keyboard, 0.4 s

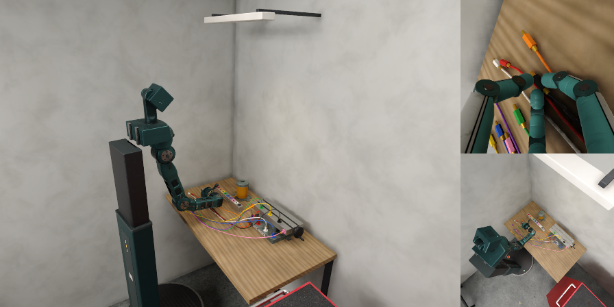R -179 1071 1807, -40 64 66, 33 77 -54, 13, tips 0 -15 153, 13 8 153, -12 7 152. Base. Camera 1940, 1 37 93, 100 -2 0

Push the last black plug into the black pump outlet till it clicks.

> x9 thumb 0 22 -13 index -28 -16 -20 middle 27 -15 -20
